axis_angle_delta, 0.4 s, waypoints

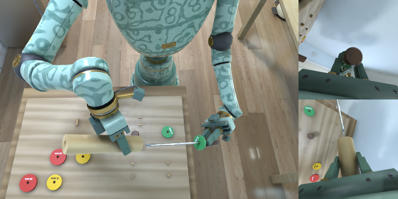R 510 -254 338, 51 10 -85, 81 27 52, 44. L 531 21 147, 49 -81 33, 33 52 79, 29. Base. Camera 650 -220 914, -39 11 -91, 26 97 0

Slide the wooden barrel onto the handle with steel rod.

right position: 0.0 0.2 -0.1; rotation: -0.82 -0.34 0.46 0.2; gripper: 3.4
left position: 0.0 -0.1 0.1; rotation: -0.97 -0.24 -0.07 0.2; gripper: 0.0
base: 0.0 0.0 0.0
